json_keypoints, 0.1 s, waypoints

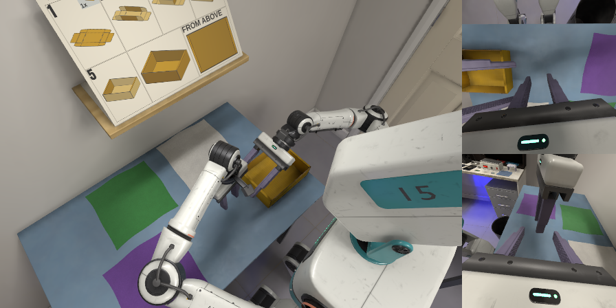R 413 -2 173, 9 83 -54, 99 -11 0, 77. L 419 60 147, -5 -5 -100, -6 100 -4, 43. Base. Camera 183 332 969, 36 -41 -84, -73 -69 2
{"right": {"points": [402.6, -102.5, 237.8, 365.1, 2.7, 172.5, 461.4, -7.5, 172.6]}, "left": {"points": [424.4, 65.6, 267.1, 416.7, 91.6, 146.0, 420.8, 28.6, 148.7]}, "base": [0.0, 0.0, 0.000]}

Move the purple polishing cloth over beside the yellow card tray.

{"right": {"points": [404.7, -55.1, 235.0, 367.8, 44.8, 162.6, 461.1, 35.2, 162.5]}, "left": {"points": [430.9, 128.4, 266.3, 412.6, 149.2, 144.9, 428.3, 84.1, 149.9]}, "base": [-0.6, 0.0, 0.000]}
